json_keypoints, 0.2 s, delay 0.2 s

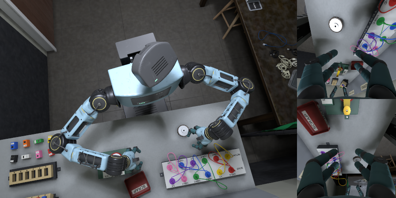R 379 -159 238, 4 34 -94, -99 13 0, 40, tips 18 -28 131, 19 28 131, -19 29 131, -19 -28 131. L 378 160 238, 5 -34 -94, 99 13 0, 40, tips 19 28 131, 19 -28 131, -19 -28 131, -19 28 131. Base. Camera 330 -84 1209, -23 8 -97, 30 95 0
{"right": {"points": [373.3, -199.8, 350.2, 408.5, -162.7, 237.6, 348.6, -154.7, 237.7], "thumb": [18.5, -28.4, 130.9], "index": [18.6, 28.2, 131.3], "middle": [-18.6, 28.6, 131.4], "ring": [-18.6, -28.2, 131.3]}, "left": {"points": [372.2, 200.8, 351.0, 407.9, 164.1, 238.4, 347.9, 156.3, 238.1], "thumb": [18.6, 28.3, 131.1], "index": [18.6, -28.4, 131.0], "middle": [-18.6, -28.0, 130.9], "ring": [-18.6, 28.4, 131.1]}, "base": [0.0, 0.0, 0.000]}

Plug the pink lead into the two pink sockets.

{"done": true}
